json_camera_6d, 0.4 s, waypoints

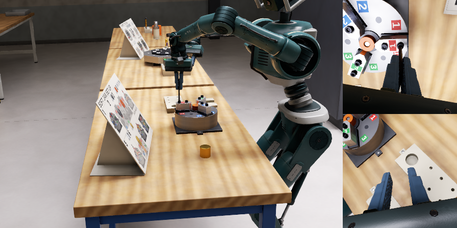R 78 -227 2198, -24 92 -30, -91 -10 41, 26. L 34 -119 1939, 2 95 31, -98 -3 17, 6. Base. Camera 692, -2 -95 -32
{"right": {"position": [0.078, -0.227, 2.198], "rotation": [-0.347, -0.366, -0.863, -0.907, -0.105, 0.409], "gripper": 0.026}, "left": {"position": [0.034, -0.119, 1.939], "rotation": [-0.171, 0.313, -0.934, -0.985, -0.033, 0.169], "gripper": 0.006}, "base": [0.000, 0.000, 0.000]}

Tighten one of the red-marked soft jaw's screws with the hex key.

{"right": {"position": [0.078, -0.227, 2.198], "rotation": [-0.347, -0.366, -0.863, -0.907, -0.105, 0.408], "gripper": 0.026}, "left": {"position": [0.037, -0.119, 1.938], "rotation": [-0.733, 0.235, -0.638, -0.680, -0.220, 0.700], "gripper": 0.000}, "base": [0.000, 0.000, 0.000]}
